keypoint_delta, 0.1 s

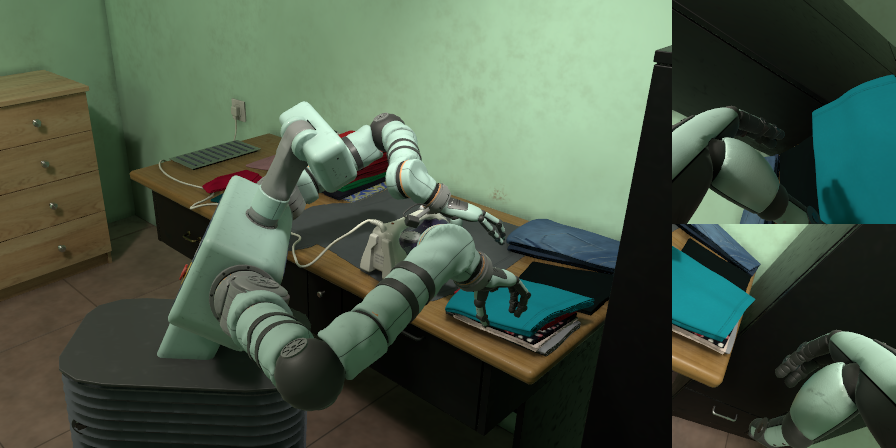R 271 621 962, 16 98 7, 90 -17 40, 44, tips 13 11 104, 18 68 105, 3 68 105. L 287 631 1247, 34 94 9, -92 31 23, 81, tips 13 10 103, 18 -89 104, 3 -90 105. Camera 788, 0 42 91, 100 1 0

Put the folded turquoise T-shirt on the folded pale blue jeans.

R503502500494501498502500501t500500500i500500500m500500500 L501505500500499500500500500t500498501i500502501m500503500
